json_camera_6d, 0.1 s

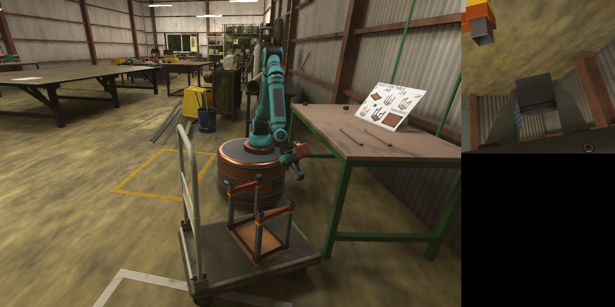R 351 113 1215, 39 88 -27, 84 -23 48, 33. Base. Camera 1214, 1 -91 -40
{"arm": {"position": [0.351, 0.113, 1.215], "rotation": [-0.365, 0.415, 0.833, 0.843, -0.232, 0.485], "gripper": 0.033}, "base": [0.000, 0.000, 0.000]}

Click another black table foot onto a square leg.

{"arm": {"position": [0.320, 0.161, 1.189], "rotation": [-0.346, 0.419, 0.839, 0.866, -0.201, 0.457], "gripper": 0.000}, "base": [0.000, 0.000, 0.000]}
